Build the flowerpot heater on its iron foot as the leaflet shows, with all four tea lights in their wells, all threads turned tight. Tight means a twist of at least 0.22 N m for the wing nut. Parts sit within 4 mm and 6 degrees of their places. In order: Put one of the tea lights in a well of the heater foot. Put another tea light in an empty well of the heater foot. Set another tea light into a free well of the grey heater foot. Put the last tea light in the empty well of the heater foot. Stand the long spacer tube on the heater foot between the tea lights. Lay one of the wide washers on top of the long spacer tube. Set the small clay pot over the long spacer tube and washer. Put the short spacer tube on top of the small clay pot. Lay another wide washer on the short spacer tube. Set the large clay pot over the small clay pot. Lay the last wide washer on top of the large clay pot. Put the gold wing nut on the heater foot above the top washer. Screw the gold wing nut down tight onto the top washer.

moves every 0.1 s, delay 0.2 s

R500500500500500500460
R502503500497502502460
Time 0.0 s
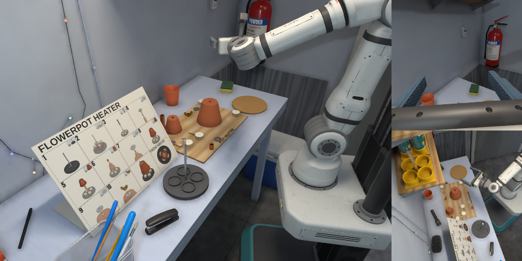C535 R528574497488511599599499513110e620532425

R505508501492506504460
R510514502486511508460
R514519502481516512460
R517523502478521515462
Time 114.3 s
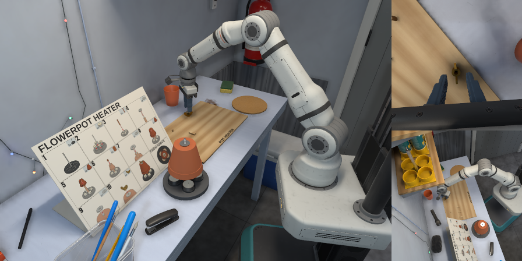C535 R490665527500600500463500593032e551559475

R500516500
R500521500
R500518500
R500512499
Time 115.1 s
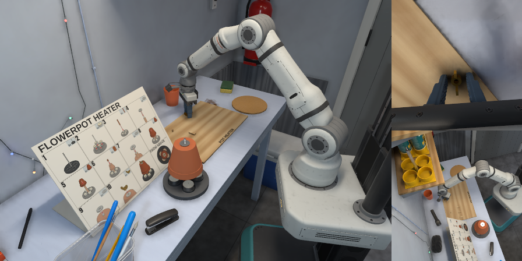C535 R490674527499600500463500593032e549563477

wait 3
R500500500500500500494
hold
hold
R501491498
R501482494
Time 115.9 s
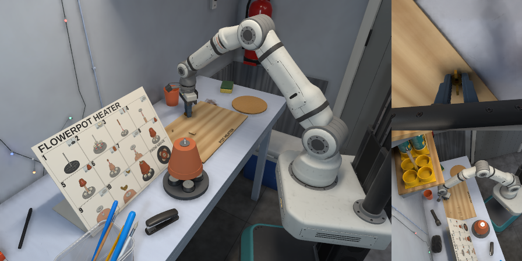C535 R490674527500600500463500593017e549563477

R500472482500497500500
R499470470500494500500
R499468463500488500500
R500470461500484500500
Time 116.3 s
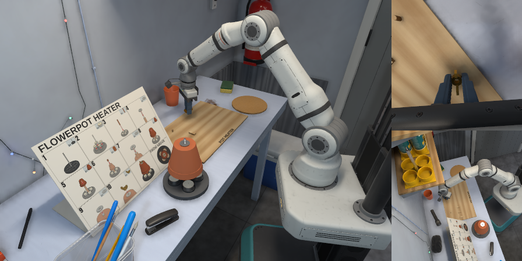C535 R490666523500600500460500592017e551559474

R500473462500481500500
R500476462500481500500
R500478463499480499500
R500479463499480499500
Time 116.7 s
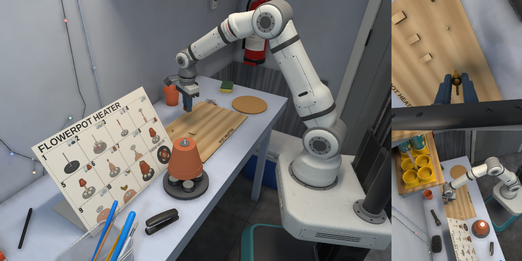C535 R490654507499600501441499581017e556550462

R499481462500480500500
R500482461500481500500
R500482461500481500500
R500483462499480500500
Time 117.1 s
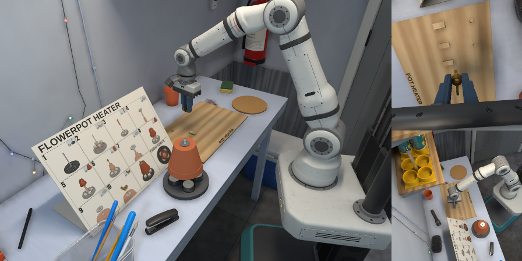C535 R490646491500600501421499561017e562543453

R500483461499480500500
R500482461499480500500
R500482461500480500500
R500483461500481500500
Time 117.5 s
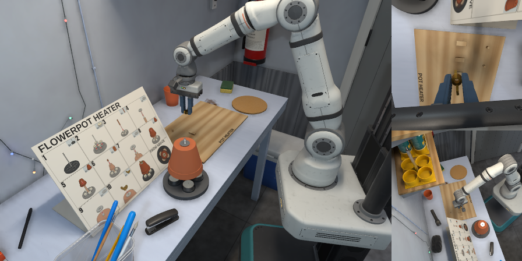C535 R490639475499600500407499536017e567539444

R499483461500481500500
R499483461499480500500
R500482461499480500500
R500482461500481500500
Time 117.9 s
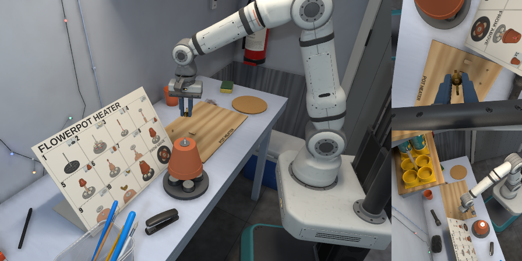C535 R491632459499600501400499509017e573536437

R500483461500481499500
R499483460500480500500
R499484458499480500500
R500486456499482500500
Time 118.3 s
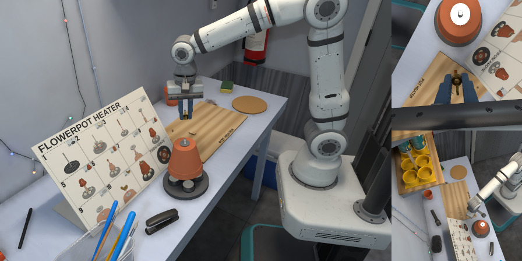C535 R491625443500600501402500482017e578534432

R500494455499486500500
R499503458500491500500
R499510470
R500513484
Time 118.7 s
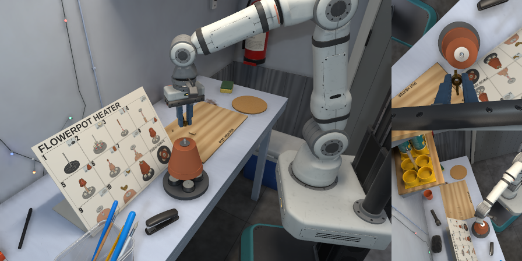C535 R491621425499600500409499459017e581533428

R500509495499499500500
hold
hold
hold
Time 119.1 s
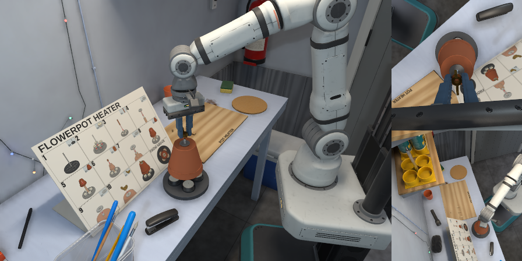C535 R491625419499600500410499457017e579534426

R500501500
R500503500
R500505499
R500505500
R500505500
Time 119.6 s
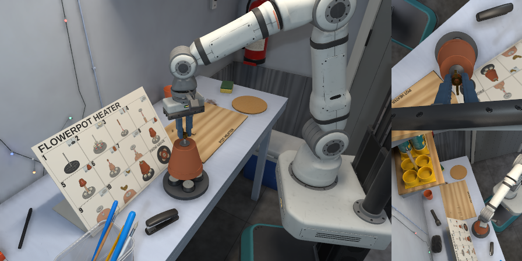C535 R491625419499600500410499457017e579534426

R500505500
R500505500
R501505500
R500506500
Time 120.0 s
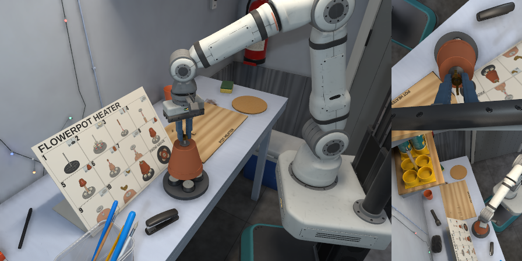C535 R491628419499600500410499457017e578534426

R500506500
R500505500
R500505500
R499504500
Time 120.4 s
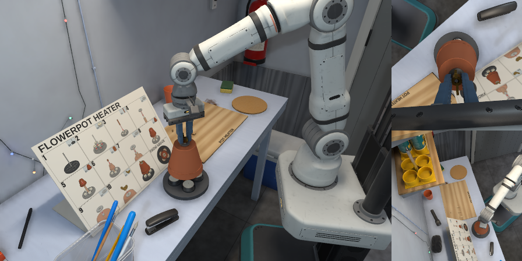C535 R491630419499600500410499457017e577534426

R500500500
hold
hold
hold
hold
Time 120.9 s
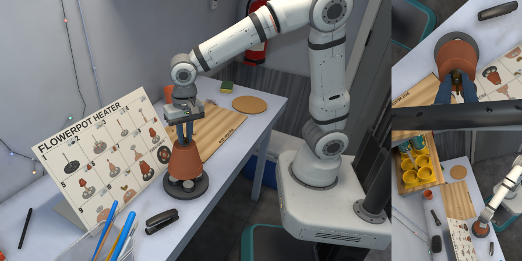C535 R491630419499600500410499457017e577534426

hold
R499500500500517500500
R499500500500535500500
R499500500500549500500
R499500500500555500500
R499500500500558500500
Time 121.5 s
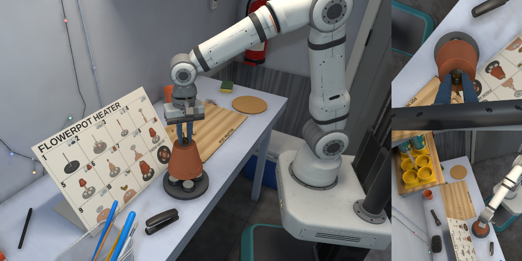C535 R491630419500600500402500478017e577534426

R499500500500558501500
R500500500500557501500
R500500500500552500525
R500500500500533500500
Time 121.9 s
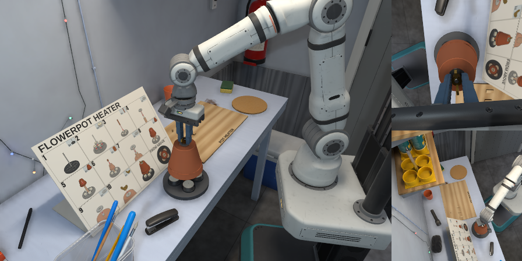C535 R491630419500600500416500554017e577534426

hold
R500499500
R500499500500500500500
hold
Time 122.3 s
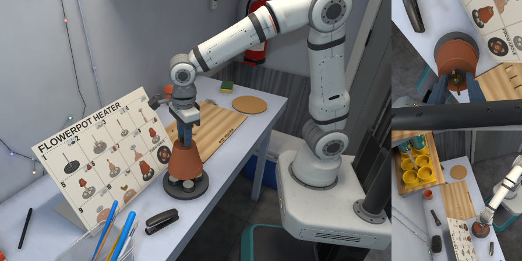C535 R491630419500600500451500587036e577534426

hold
hold
R502495497
R505491495500499500500
R512492497500493500500
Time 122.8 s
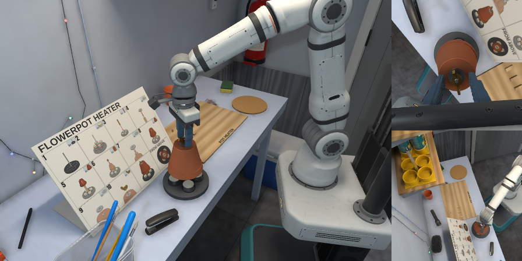C535 R491630419500600500451500587042e577534426

R519497502500487500500
R521499502500484500500
R519500497500484500500
R512500490500483500500
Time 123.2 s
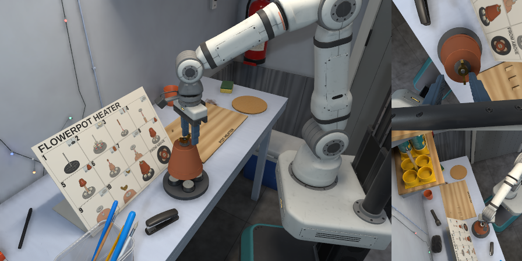C535 R497628419500600500441500581042e582533426

R505500485500483499500
R497500482500483499500
R491501483500484500500
R486501488499483500500
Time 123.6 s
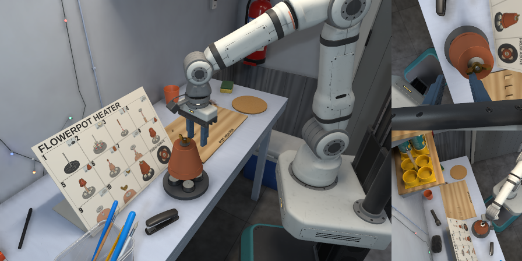C535 R501628415500600500424500565042e586532426

R484500494499483500500
R485500504500483500500
R488500511500484500500
R492500519500484500500
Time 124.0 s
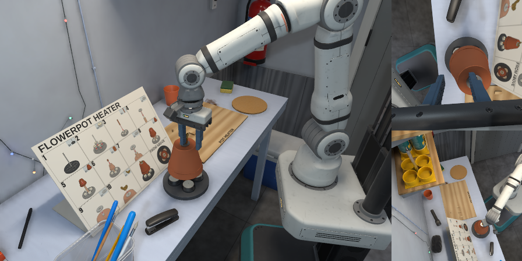C535 R496628411500600500411500545041e581533425

R497500524500483500500
R504500526500483501500
R509500524500484501500
R513500519500484500500
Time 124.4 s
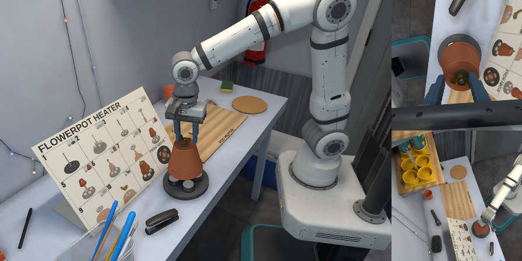C535 R493628418500600500403500522042e579534426

R516500511501484500500
R516499502501483500500
R516499495500483500500
R511500487500483499500
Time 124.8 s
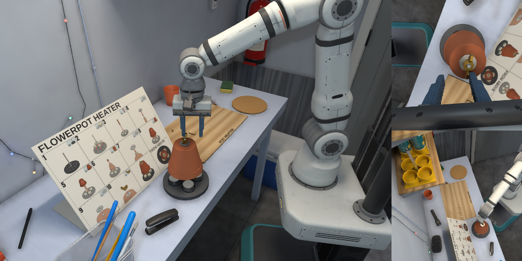C535 R498628425499600500400499500042e583533427

R506500482500484500500
R500500481500484500500
R495500484500483500500
R488500490500483499500
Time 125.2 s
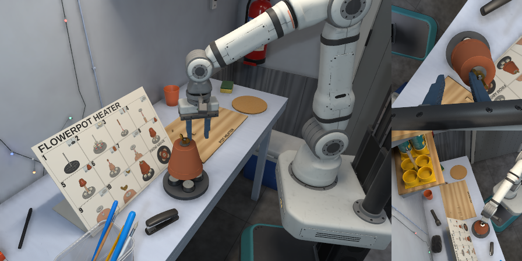C535 R502628420499600500403499476042e587532427

R483501498500483500500
R480500506500483500500
R480500514500484500500
R483500520499484500500
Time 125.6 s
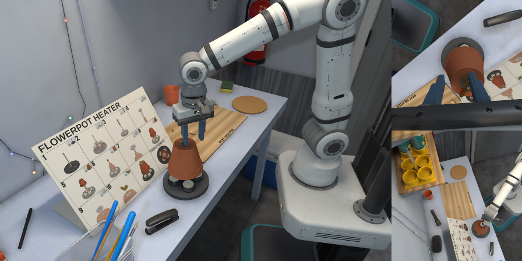C535 R497628417499600500411500454042e583533426

R488500523500484501500
R495500523500483501500
R502500519500483500500
R509500513500484500500
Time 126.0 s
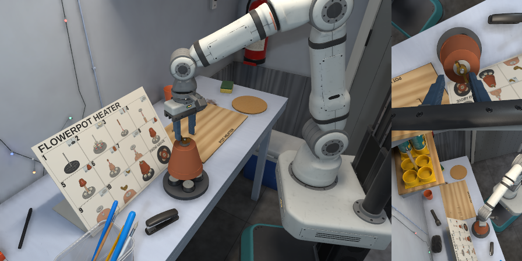C535 R491628424499600500424499434042e578534427

R514500508501484500500
R518500500501484500500
R518500493500483500500
R514500487500483500500
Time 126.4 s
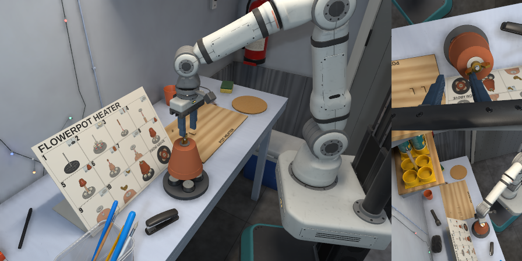C535 R494628429499600500442499419042e580534428

R509500485500483500500
R499500484500483499500
R490500486500484499500
R483500490500484500500
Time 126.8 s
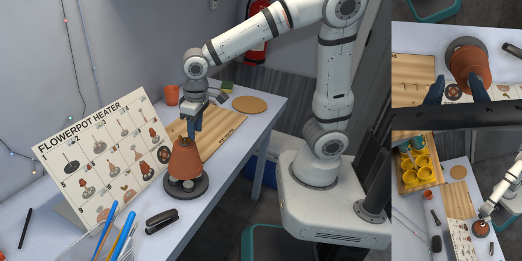C535 R499628425499600500463500407041e585533428

R478500494500483500500
R474500501500483500500
R473500506499484500500
R479500512499484501500
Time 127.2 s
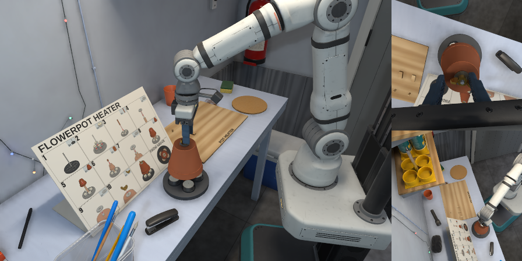C535 R492628421500600500486500401042e579534427

R487500514500484501500
R496500515501483501500
R503500515500483500500
R511500513500484500500
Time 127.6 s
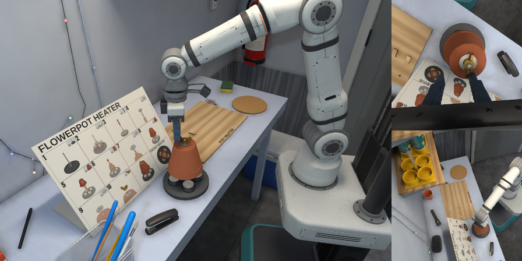C535 R485629425500600499509500400042e572536427

R517500509500484500500
R519500502501483500500
R518500496500483500500
R511499489500483500500
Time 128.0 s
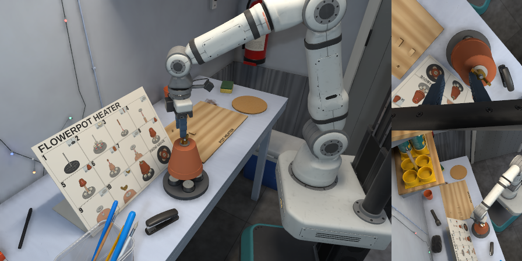C535 R489629430500600499532499405042e575535429

R504500484500484500500
R497500481500483499500
R490500479500483499500
R482500481500483500500
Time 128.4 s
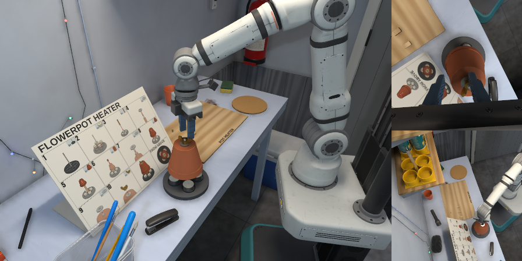C535 R493629425499600500553500415041e579534428

R479500484500485501500
R485500491499491500500
R494500497499496500500
hold
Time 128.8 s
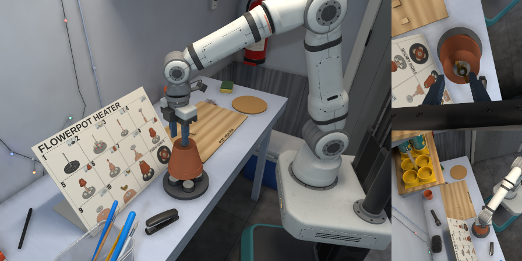C535 R486629418500600500571500429042e574535426

hold
R511500502
R519500503500501500477
R517499502
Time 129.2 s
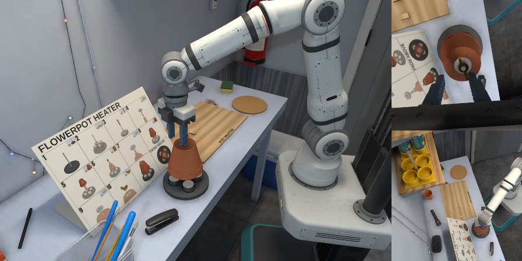C535 R486629418500600499572500431042e572536426

hold
R500501500
hold
hold
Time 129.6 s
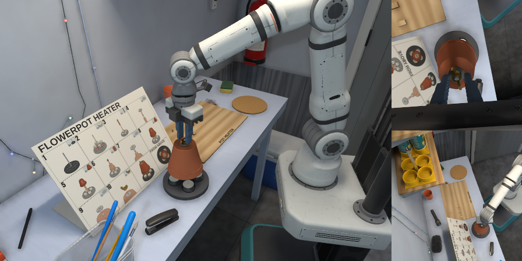C535 R491629419499600499571500430021e577534426

R500500500500502500500
R500500500500513500500
R500500500500528500500
R500500500500542500500
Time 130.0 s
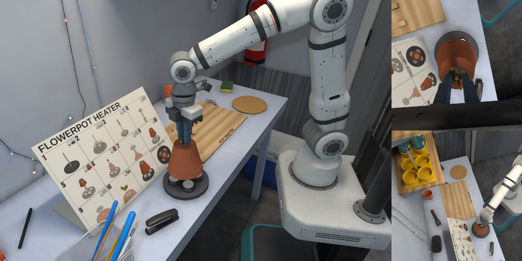C535 R491629419499600499570500428019e577534426

R500500500500551499500
R500499500500556500500
R500499500500557500500
R500499500500554500500
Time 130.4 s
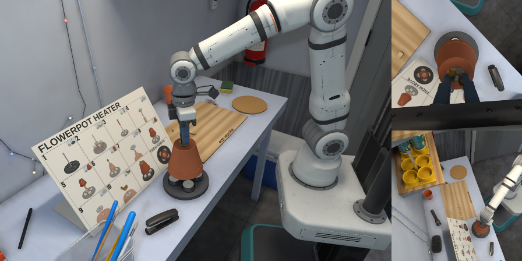C535 R491629419500600499516499401019e577534426

R500500500500551500500
R500500500500545500500
R500500499499539500500
R500500499499536500500
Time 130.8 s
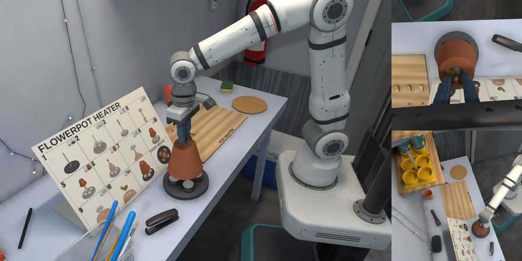C535 R491629419499600500445500417019e577534426

R500500499500535500500
R500500499500535500500
R500500499500536500500
R500500499499536500500
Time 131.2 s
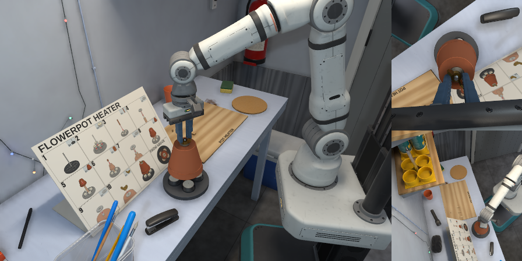C535 R491629419500600500411500454019e577534426

R500500499499535500500
R500500499500535500500
R500500499500536500500
R500500499500536500500
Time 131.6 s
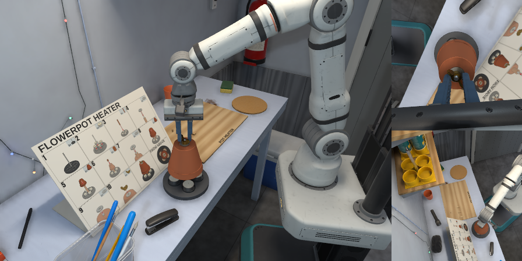C535 R491629419500600500400500502019e577534426

R500500499499534500500
R499500499500526500500
R499500499500518500500
R499500499500514501500
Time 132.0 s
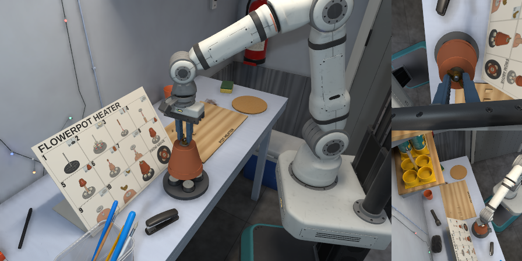C535 R491629419500600500412500548020e577534426

R500500500500500500500
hold
hold
hold
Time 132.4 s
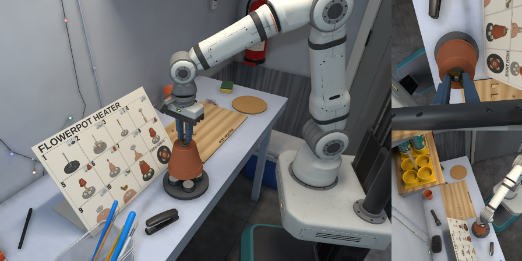C535 R491629419500600500417500555019e577534426

R500500500500500500500
R500500500500500500526
R500495500500498500500
R500488500500496500500
R504478500500493500500
R510470501500492500500
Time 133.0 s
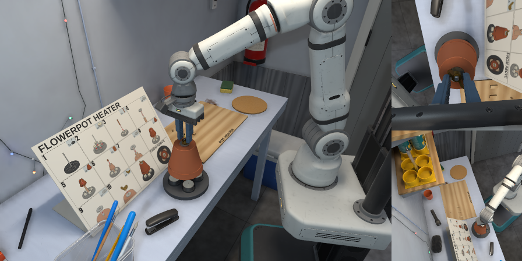C535 R491628419500600500416500554026e577534426

R522467501500493500500
R534469502500496500500
R540474502
R539477502
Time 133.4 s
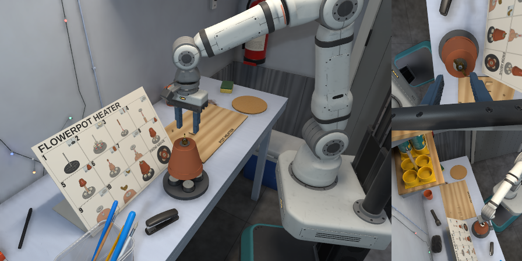C535 R495618420500600500411500546045e585533427

R531483502
R523487501
R512493501
R505497500
